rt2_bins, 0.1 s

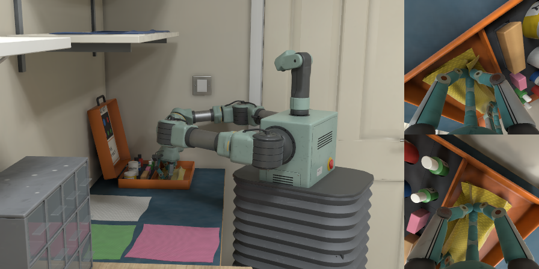R 691 -190 28, 24 -5 -97, -87 -46 -19, 1, tips 0 -6 145, 7 7 147, -6 8 147. L 617 -50 28, 23 -3 -97, 87 46 19, 3, tips 0 4 145, 8 -10 148, -8 -9 147. Base. Camera -563 1582 643, 51 -83 -21, -85 -52 0

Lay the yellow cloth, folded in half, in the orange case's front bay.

0 126 127 127 126 131 128 255 128 128 128 128 128 128 128 128 128 127 127 127 125 131 128 255 128 128 128 128 128 128 128 128 128 128 128 128
